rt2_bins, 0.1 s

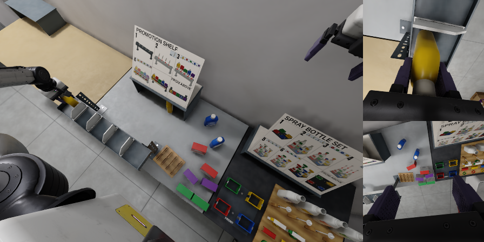R 629 -123 1519, 0 0 -100, 0 -100 0, 94. L 189 764 1116, -1 -1 -100, -100 -1 1, 41. Base. Head 34 69. Camera 206 32 1799, 30 20 -93, 57 -82 0

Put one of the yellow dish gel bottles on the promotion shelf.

0 128 128 128 128 128 128 0 128 128 128 128 128 128 79 128 128 128 128 128
